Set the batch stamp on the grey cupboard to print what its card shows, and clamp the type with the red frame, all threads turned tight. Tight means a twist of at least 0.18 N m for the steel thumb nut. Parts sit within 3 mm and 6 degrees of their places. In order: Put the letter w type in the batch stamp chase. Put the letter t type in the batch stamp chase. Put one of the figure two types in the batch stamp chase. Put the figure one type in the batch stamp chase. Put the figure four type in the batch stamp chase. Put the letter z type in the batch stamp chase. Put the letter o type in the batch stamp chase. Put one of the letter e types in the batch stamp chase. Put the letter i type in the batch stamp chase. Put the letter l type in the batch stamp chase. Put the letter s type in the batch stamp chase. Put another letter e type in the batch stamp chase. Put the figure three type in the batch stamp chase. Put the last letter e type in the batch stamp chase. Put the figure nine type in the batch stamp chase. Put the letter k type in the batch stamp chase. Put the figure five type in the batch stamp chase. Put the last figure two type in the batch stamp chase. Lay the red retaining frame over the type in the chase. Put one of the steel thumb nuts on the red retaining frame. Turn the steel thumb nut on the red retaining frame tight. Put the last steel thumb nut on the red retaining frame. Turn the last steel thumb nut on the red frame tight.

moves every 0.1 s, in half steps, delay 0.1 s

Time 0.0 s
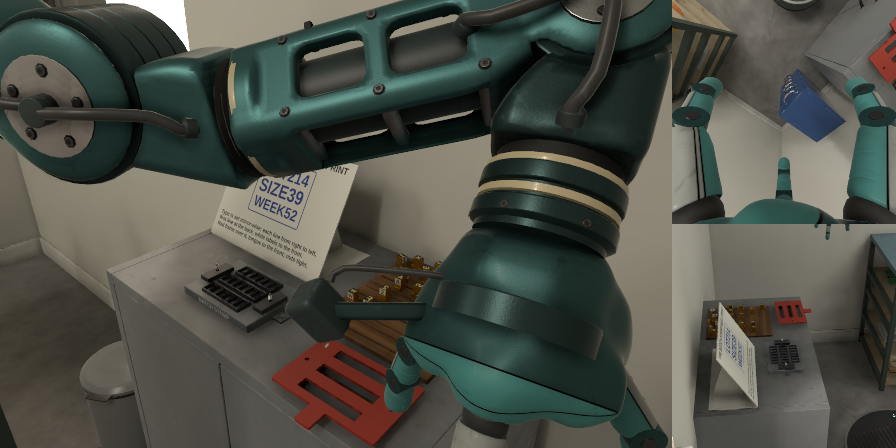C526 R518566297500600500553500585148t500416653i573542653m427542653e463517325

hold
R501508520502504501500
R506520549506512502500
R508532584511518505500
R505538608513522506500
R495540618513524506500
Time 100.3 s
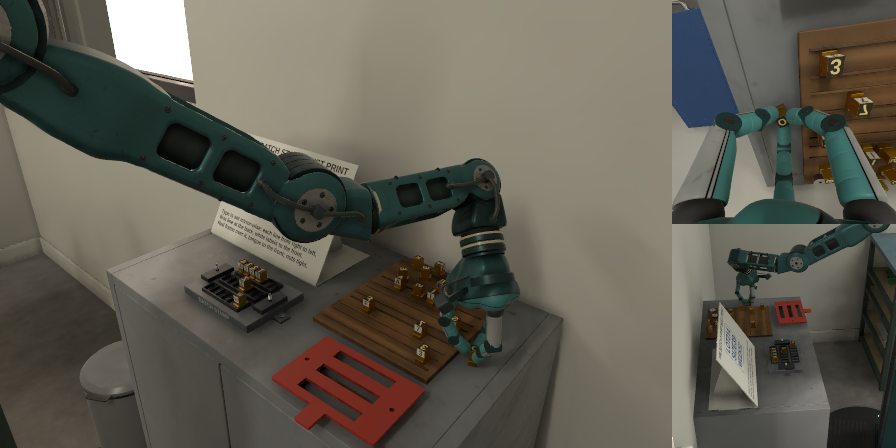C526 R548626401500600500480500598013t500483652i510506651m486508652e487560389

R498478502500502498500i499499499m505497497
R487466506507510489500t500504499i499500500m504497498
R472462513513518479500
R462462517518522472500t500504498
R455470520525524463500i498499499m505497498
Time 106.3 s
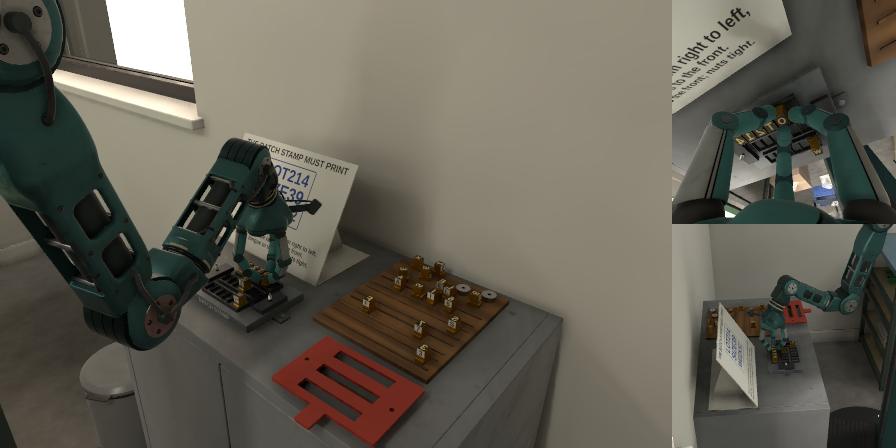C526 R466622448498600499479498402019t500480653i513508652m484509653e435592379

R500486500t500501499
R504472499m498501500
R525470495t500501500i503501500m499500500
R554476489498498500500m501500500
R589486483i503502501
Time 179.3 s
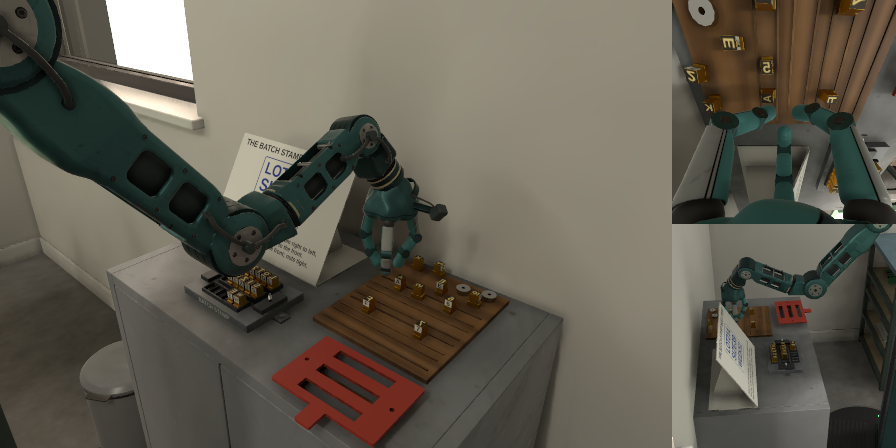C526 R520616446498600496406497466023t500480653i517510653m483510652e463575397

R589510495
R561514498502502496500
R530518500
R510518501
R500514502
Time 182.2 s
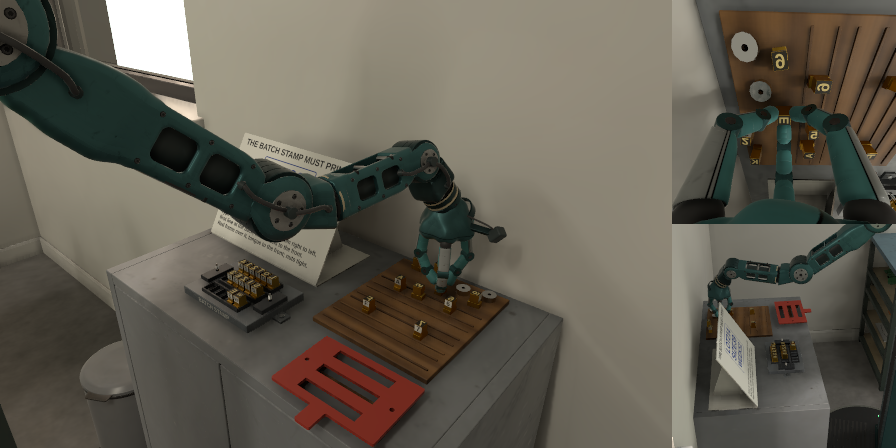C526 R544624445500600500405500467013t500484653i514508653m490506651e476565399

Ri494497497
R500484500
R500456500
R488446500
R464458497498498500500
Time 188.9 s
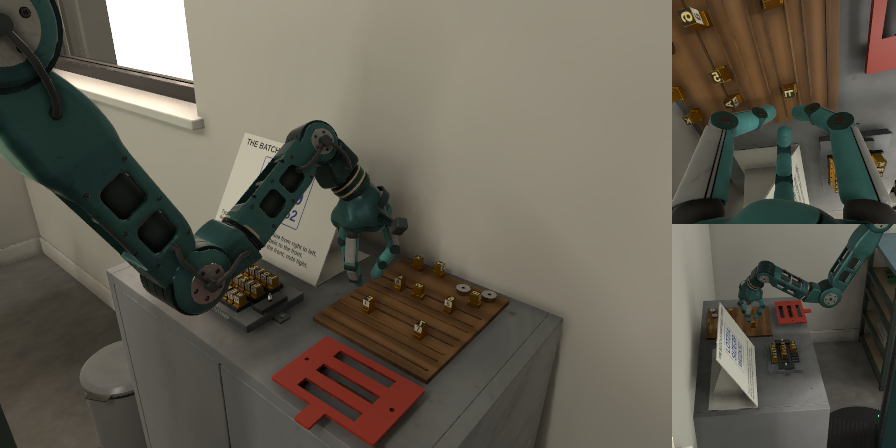C526 R512615436506600500401506491023t500480652i517510652m483510652e450585388

R635502499502514496500
R633504499502514496500
R627504498502514496500
R615506499504512497500
R589510499504508497500
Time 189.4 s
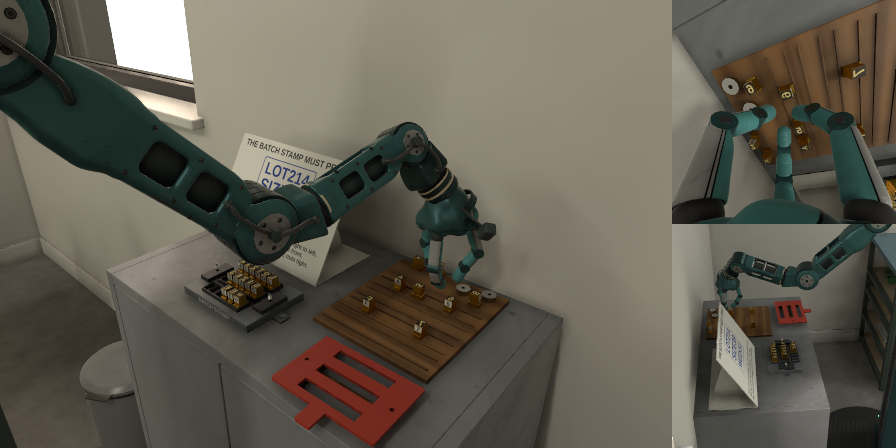C526 R546616435507600500400507503023t500480652i517510652m483510652e471571395

R563514500502506496500
R532518502
R510518503
R500514502
hold
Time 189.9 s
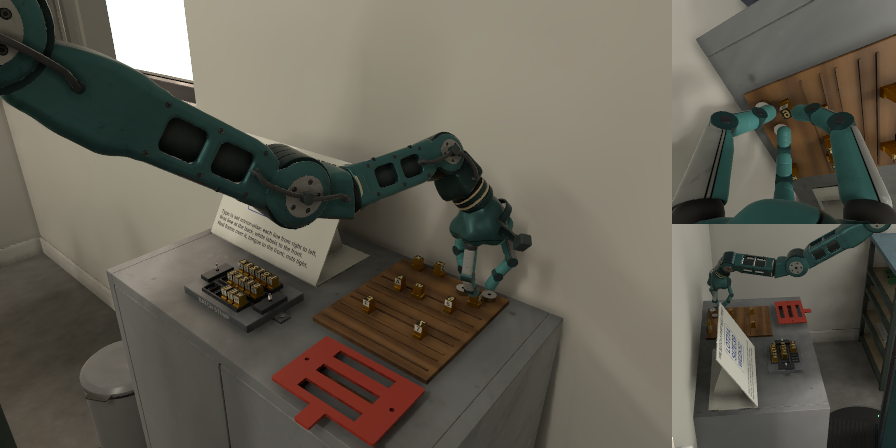C526 R558620435508600502401508507023t500480652i517510652m483510652e482560398

hold
hold
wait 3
R500506500
R500514500
R500520500
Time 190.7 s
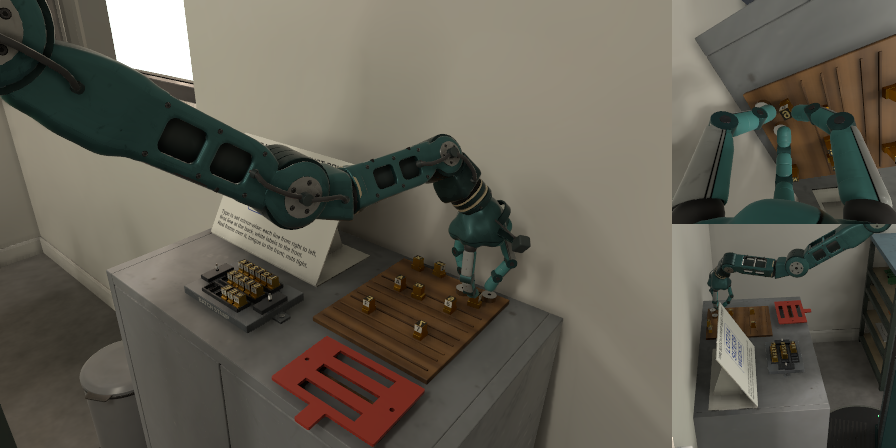C526 R558621435509600502401509507023t500480652i517510652m483510652e481560398

R500520500
hold
R500504500
hold
hold
Rt500503500i498499500m502499500
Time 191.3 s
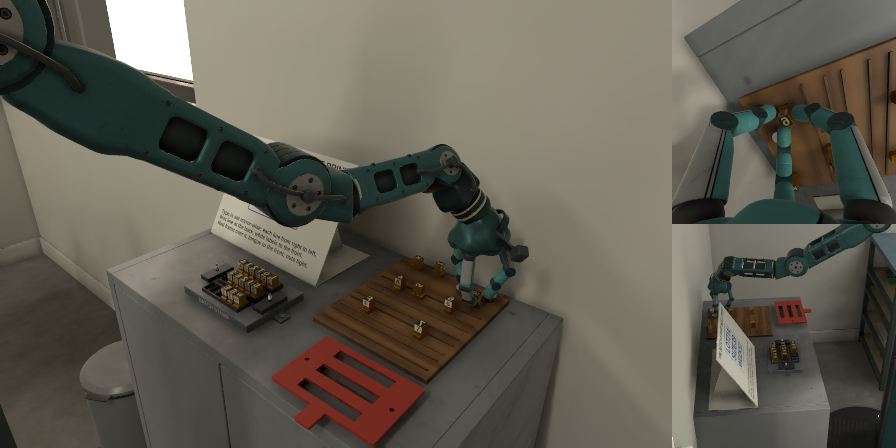C526 R558624435509600502401508507023t500480652i517510652m483510652e482559398

Rt500505500i496498500m504497500
hold
Rt500505500i496498500m505497500
Rt500501499i498499499m502499499
Rt500504498i494497497m506497497
Rm506497496
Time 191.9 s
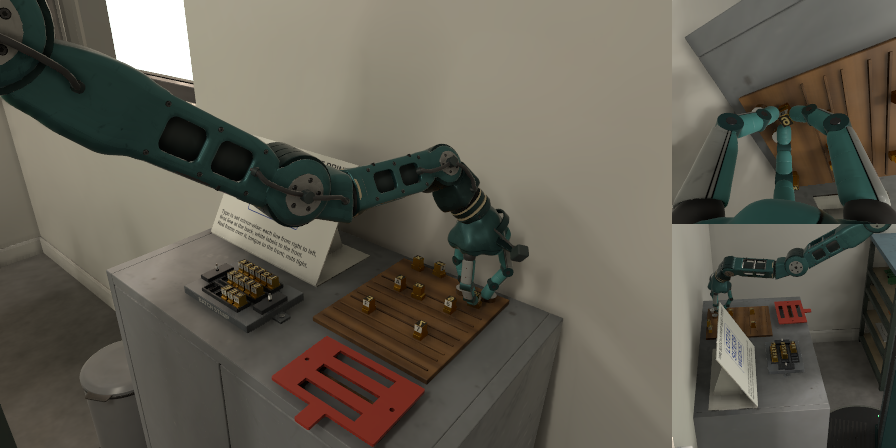C526 R558624435509600502401509507016t500484653i515508653m486508653e482559398

hold
hold
R500470500
R499444496
R494444481500504500500
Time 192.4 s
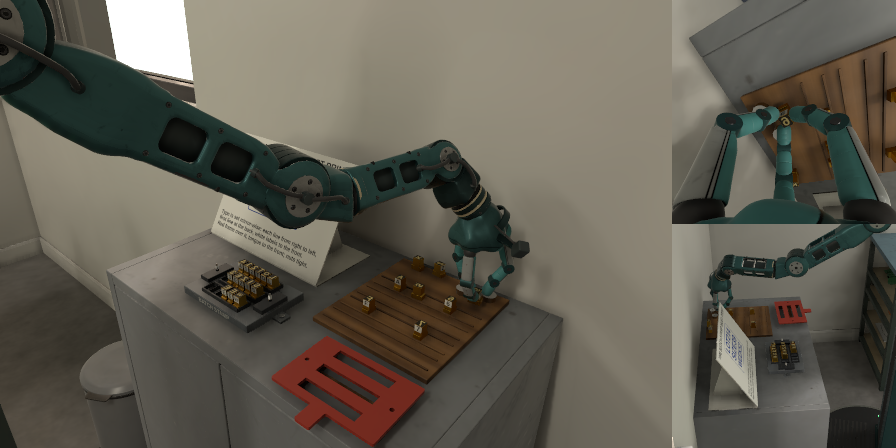C526 R558620435509600502401509507015t500484652i514508652m487508652e481560398

R489466456500510500500
R482490423500518500500
R475508394498524500500
R472524384498528500500
R473530394500528500500
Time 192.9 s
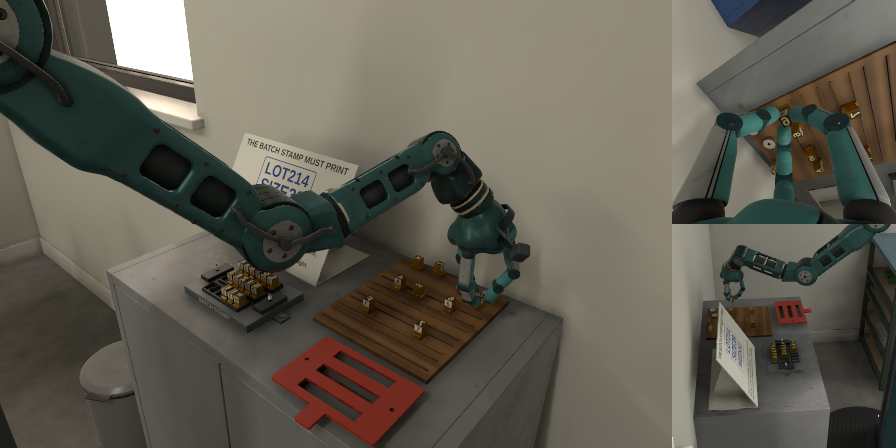C526 R554616417510600500403509521015t500484652i514508652m487508652e476570389

R480536417500522500500
R487540444498512502500
R494534471498506502500
R497526490
R500516500
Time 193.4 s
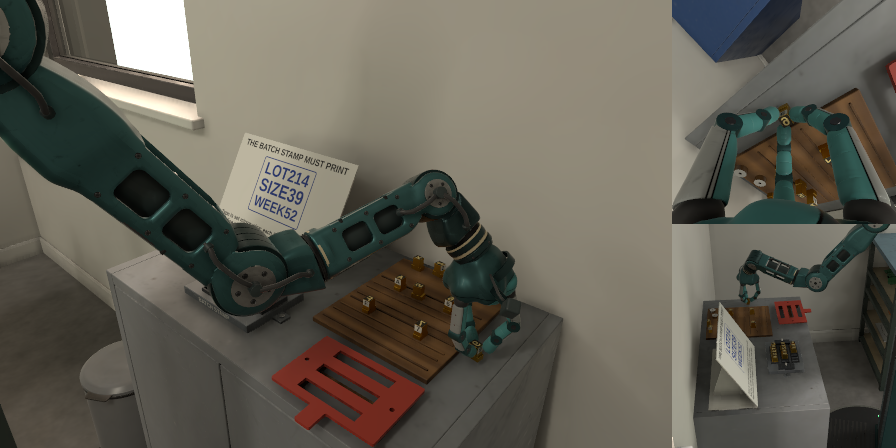C526 R550625401509600499406509534015t500484652i514508652m487508652e469579380

R500510502
hold
hold
hold
R500500500t500502499i498498499m502499499
Rt500499500i499500500m501500500
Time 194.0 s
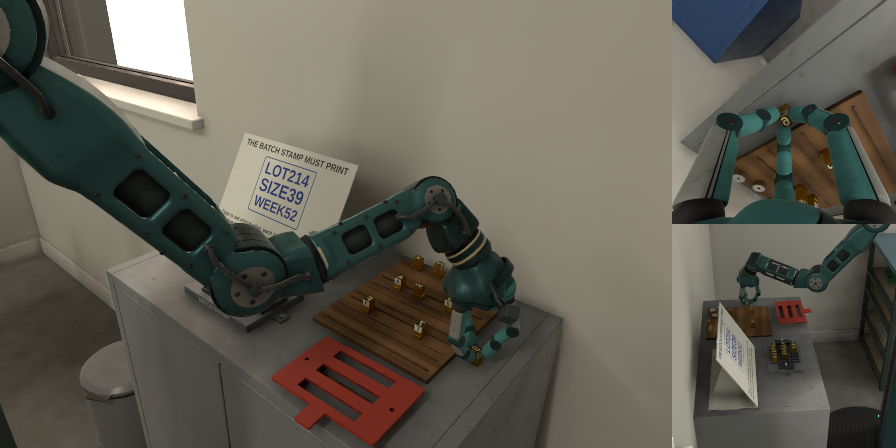C526 R550627401509600498406509534015t500484652i514508652m487508652e469579380

Ri501501500m499500500
Rt500498500i502501500m499501500
Rt500498500i502501500m498501500
Ri502501500
hold
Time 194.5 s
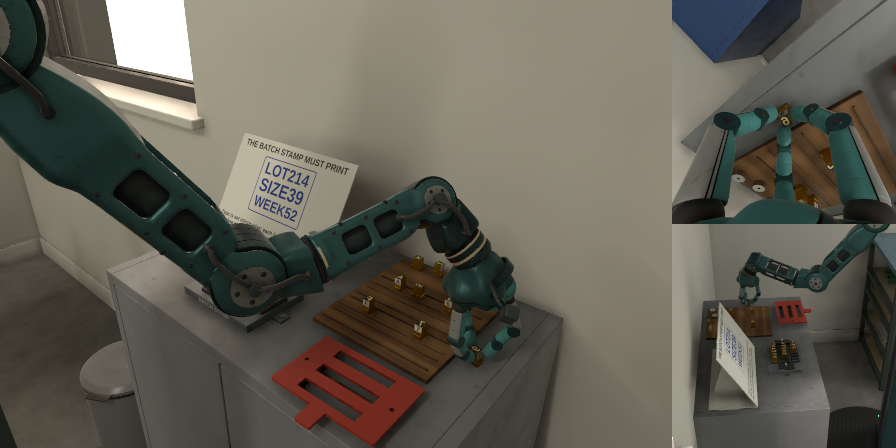C526 R550627401509600498406509534020t500481653i516509653m484509653e469579380

Rt500499500m499501500
R500490500
R500474500
R500464498510508499500
R501464496528522500500
R499472494546540504500
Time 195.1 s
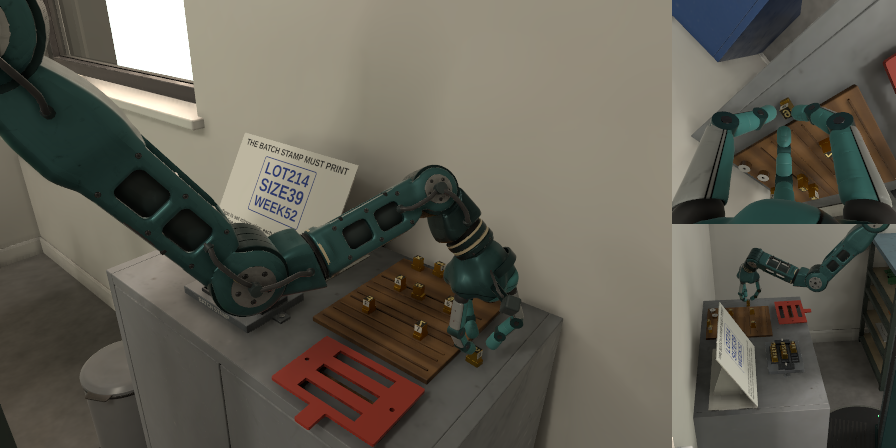C526 R550621401509600503408508538022t500480653i517510653m483510653e470579380

R499482494558554505500
R499490494564562506500
R497494494563566508500
R497496494561568510500
R497498496559570514500
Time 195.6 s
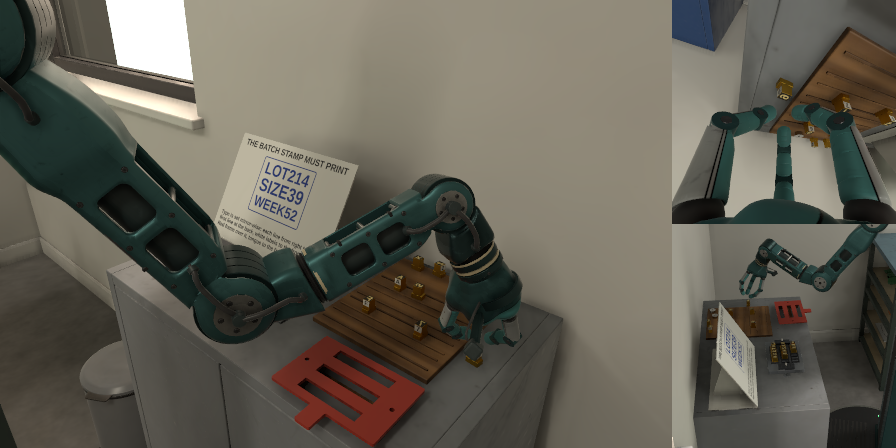C526 R549617401518586547439473574022t500480653i517510653m483510653e468582371

R496498498557572515500
R498500498554574517500
R498500500552574519500
R496500499550576520500
R496500501545576524500
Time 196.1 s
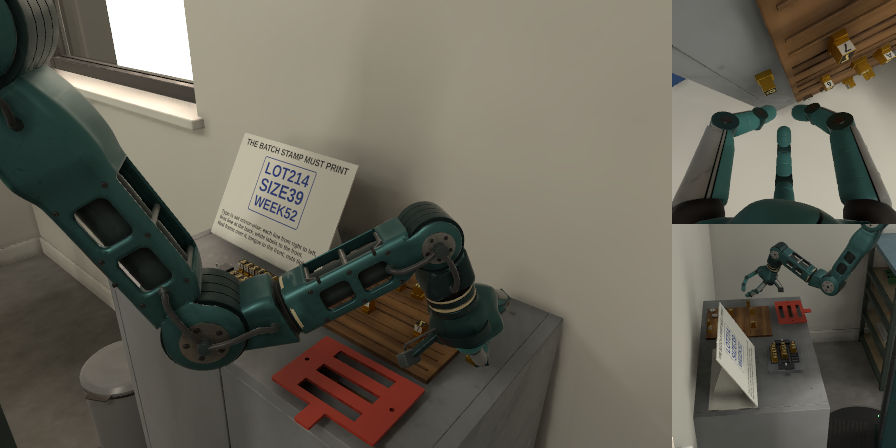C526 R549616401546563563497430572022t500480653i517510653m483510653e461586365

R498500502543576526500
R498500502541578527500
R498500502538578531500
R500500502536578533500
R499500504534580537500
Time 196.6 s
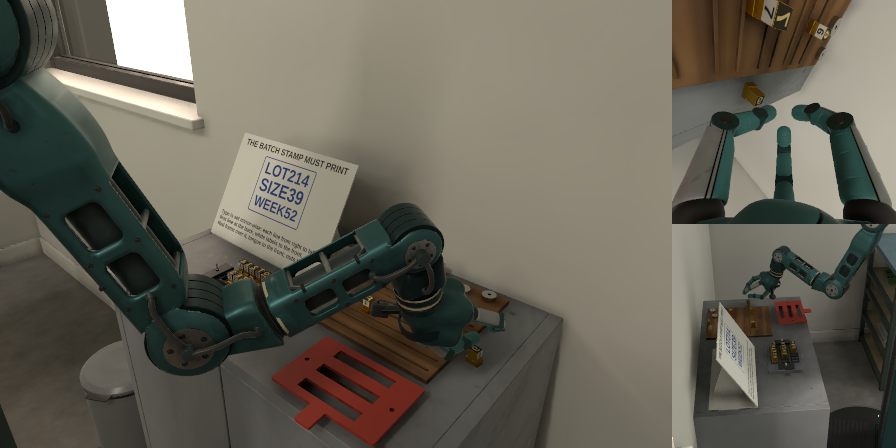C526 R549616401570557543552418524022t500480653i517510653m483510653e456588365

R500500502531580538500
R502498502529578540500
R502500502527578544500
R504500502524578547500
R504500501522576549500
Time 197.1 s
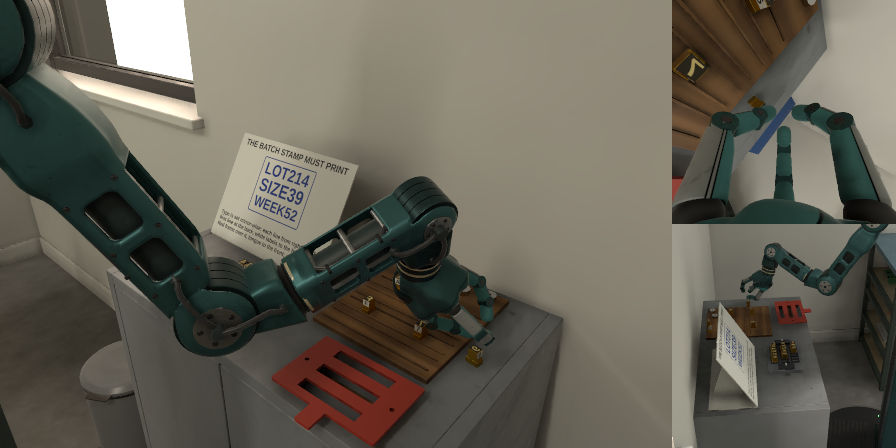C526 R549617401565575510571444458022t500480653i517510653m483510653e463585369

R504502501520574551500
R504504499517574553500
R504504499515572556500
R504506499511566556500
R504510499510558552500
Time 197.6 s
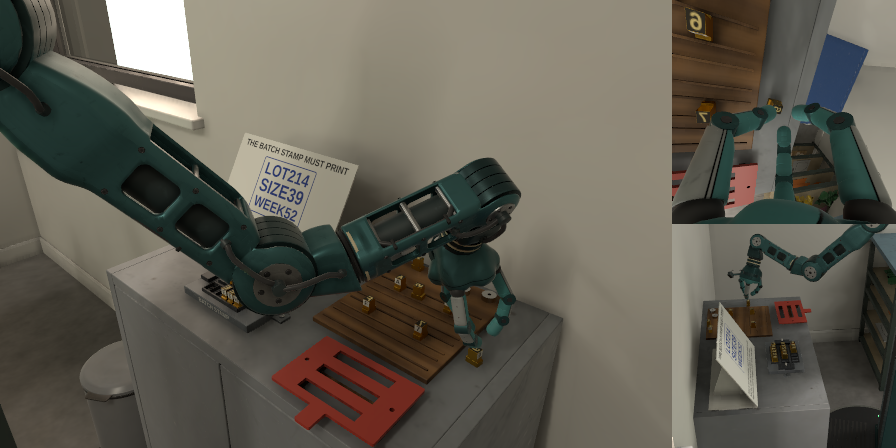C526 R549618401523597493544483412022t500480653i517510653m483510653e479574373

R502518498507546541500
R502524498504530529500
R498520498502516514500
R498510500
R498504500500502500500
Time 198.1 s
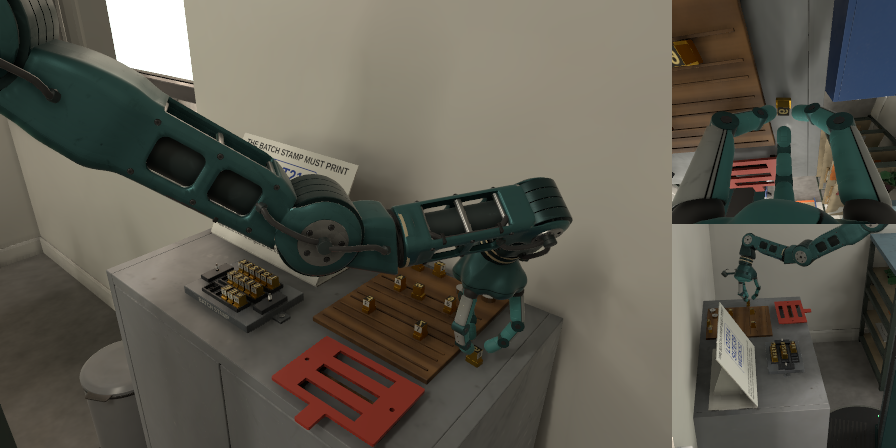C526 R549623400493600494518496402022t500480653i517510653m483510653e491561373

hold
hold
hold
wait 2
R500506500500498500500
R502514502
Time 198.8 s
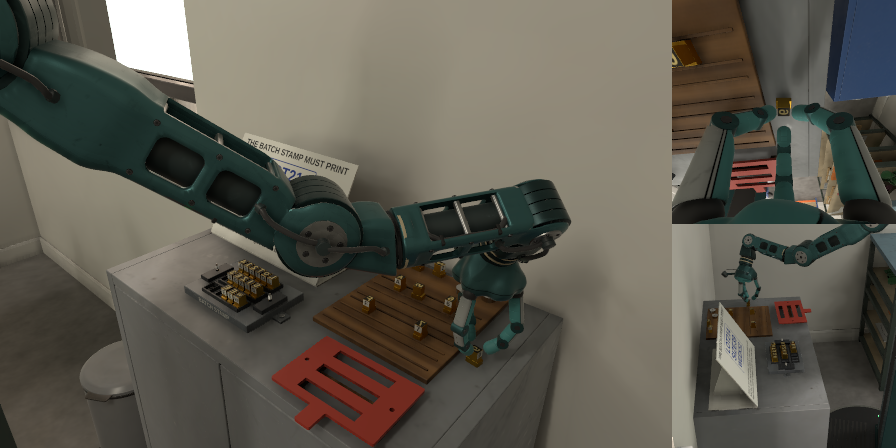C526 R549623400494600494518496402022t500480653i517510653m483510653e491561372

R502520502
R502520500
R500512500
hold
hold
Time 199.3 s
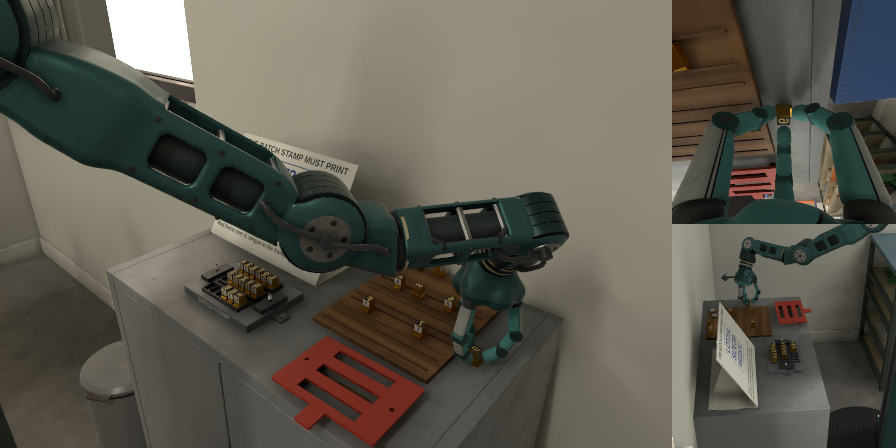C526 R549627401494600494519496402022t500480653i517510653m483510653e492560373

Rt500503500i497498500m503499500
Rt500505500i495497500m504497500
Rt500505500
Rt500500499i499500500m505497500
Rt500502499i497498498m501499499
Rt500506497i493496496m505497497
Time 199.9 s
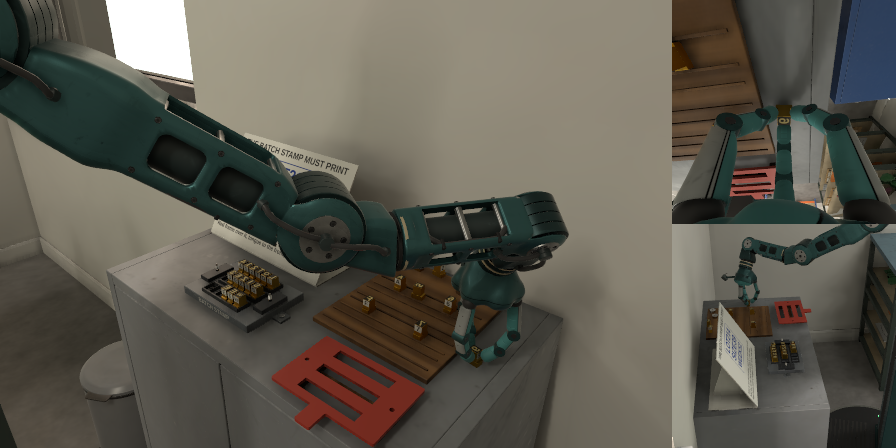C526 R549627401494600494519496402016t500483653i515509653m488507653e492560373

hold
hold
R500486500t500505498m502499499
R498476500500498498500t500504499i495497498m501499500
R482472502497484490500
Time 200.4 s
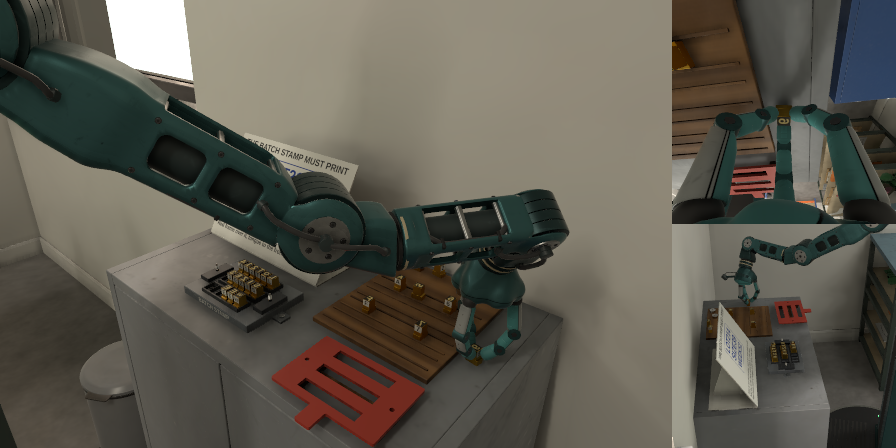C526 R549626401494600494519496402013t500484652i514508653m490506651e492561373

R459474505496470481500m501499499
R441478507494454471500
R429482507492444465500t500505498m502499499
R422488508493438457500i494496497m503498499
R423490506497436445500t500506498i493496497
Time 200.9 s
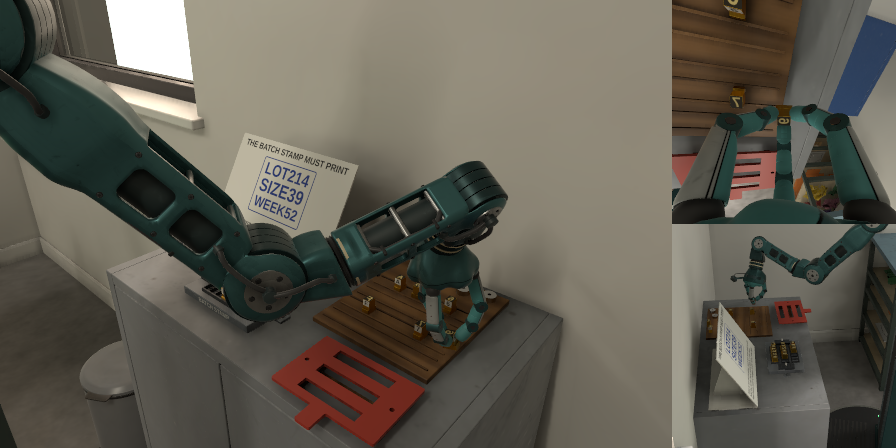C526 R537620402520598492550483415014t500484653i514508653m489506651e476576373

R423492506497434441500
R423490506495432443500
R426492509491428446500
R432494512486424450500
R436494512482422453500
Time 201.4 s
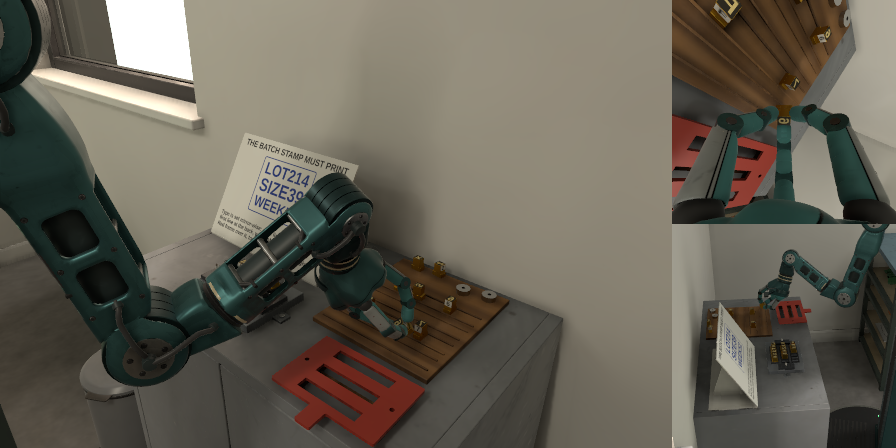C526 R518617404563576515574448457013t500484653i514508653m490506652e443592366

R438494512477422457500
R440496514475420460500
R441496517472420466500
R443494517470418468500
R445494521469418472500
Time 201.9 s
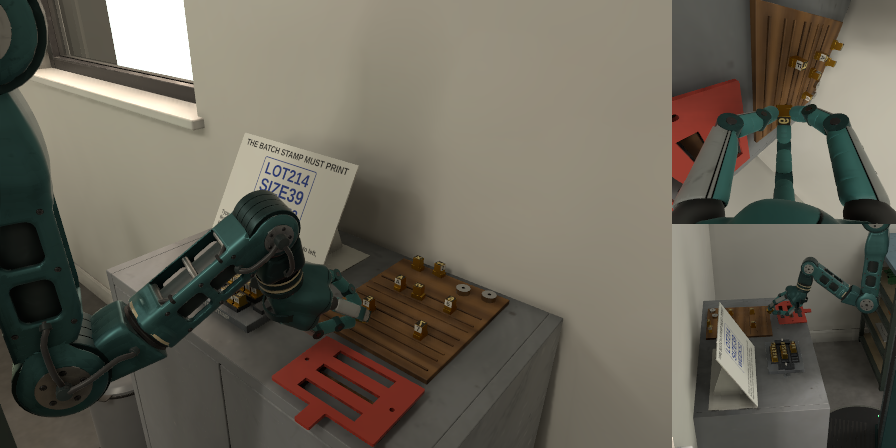C526 R502615409564560548557421522013t500484653i514508653m490506652e423595357

R447496523469418476500
R446494525469416478500
R446494527471416478500
R446494531471416478500
R447494536471416478500t500505497i495496497m501499498
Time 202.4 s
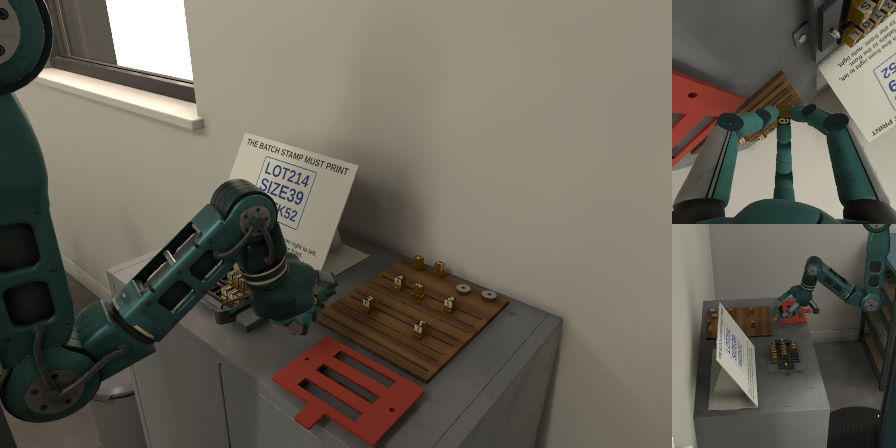C526 R487614416532565569504426568013t500484653i514508653m490506652e421595356

R447494538471416474500i494496497m502499498
R448494542471416472500t500506497i494495497
R446494544470418470500i494495497
R446494548470418470500i494495497
R443496551468420470500
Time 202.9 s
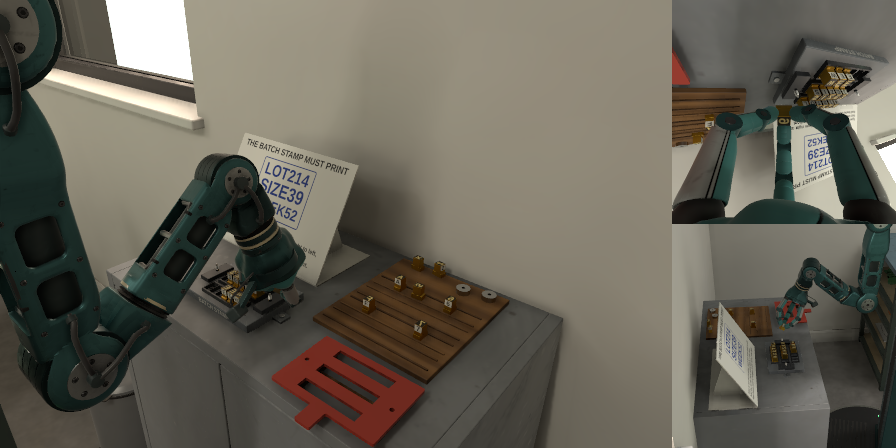C526 R472613426500580560437453562013t500484653i514508653m489506651e426595359

R442496557466420469500
R442496561464422467500
R439496567462424467500
R435498570460426467500
R435500570462432467500
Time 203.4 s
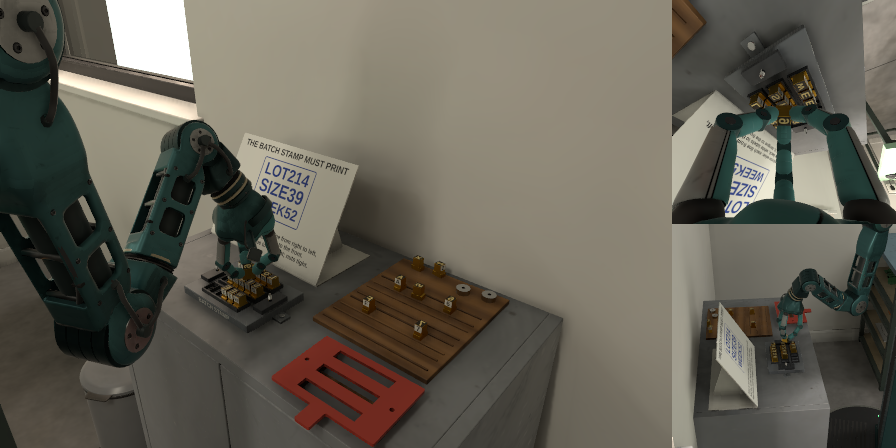C526 R457612441494596527401491512013t500484653i514508653m489506651e429593373

R439504567466440469500
R451510554473454476500t500505498i495496497m501499500
R469518534482472484500i495496498
R484518518491486491500i495496498m500499500
R495510505498494498500i495496498
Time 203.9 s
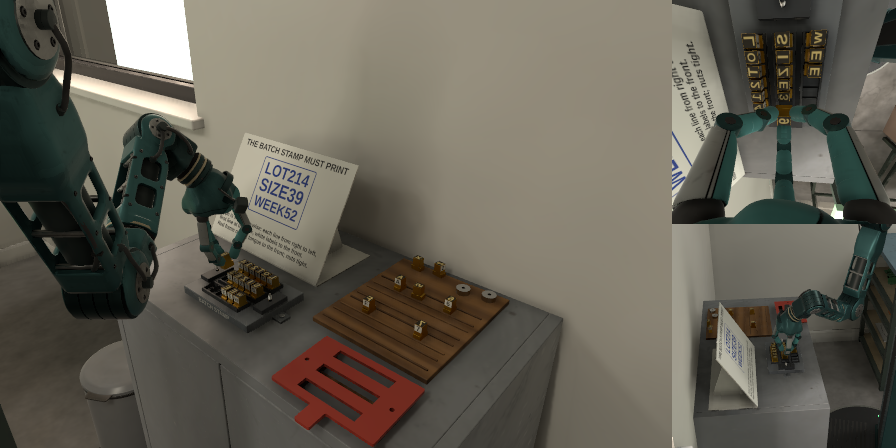C526 R445615454511599501405511470014t500484653i514508653m489506651e424589388

Ri495496497
R500500500i495496497
hold
hold
hold
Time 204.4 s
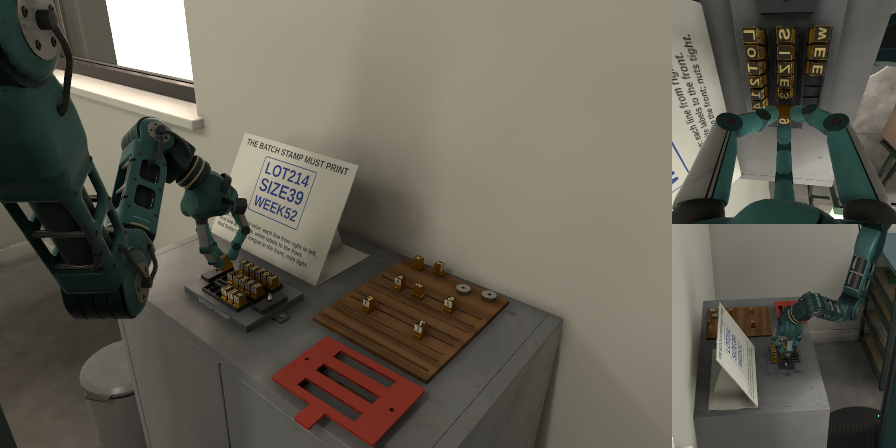C526 R445616454511599502406511469014t500484653i514508653m489506651e424589388

hold
R502512498
R504524497500498500500
R502524498
R500514500
R498508502
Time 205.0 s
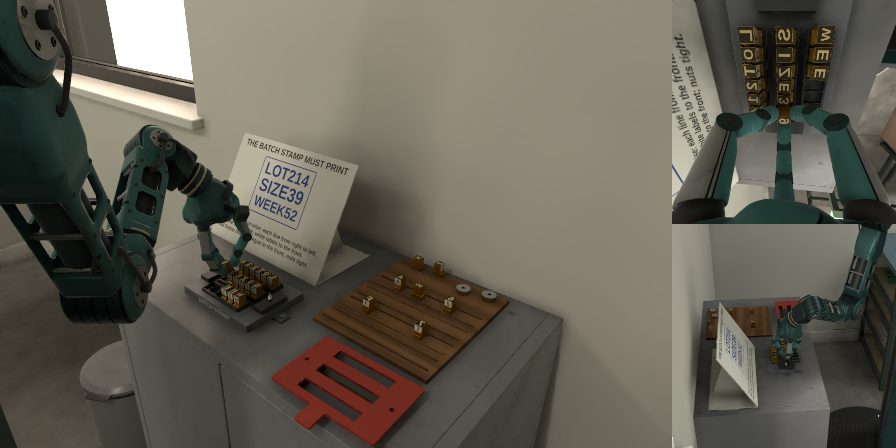C526 R445620454511599502406511468014t500484653i514508653m489506651e424590387

R496508499500500502500
R500508500501500508500
R506506499504500517500
R508504497505500523500
R506504497503500523500
